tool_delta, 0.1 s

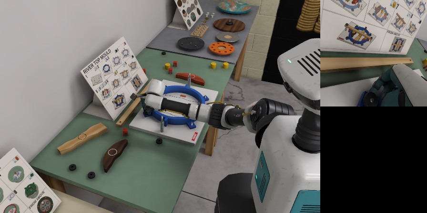R -77 923 1149, 0 100 0, -39 0 92, 11, tips 6 29 123, 17 65 125, 6 45 69, -10 41 62, -22 40 56. Base. Camera 970, 0 61 79, 100 1 0

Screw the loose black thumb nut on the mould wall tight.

R499499499500500501493t511502500i498498499m500500499r500500499l500500500 B500500500
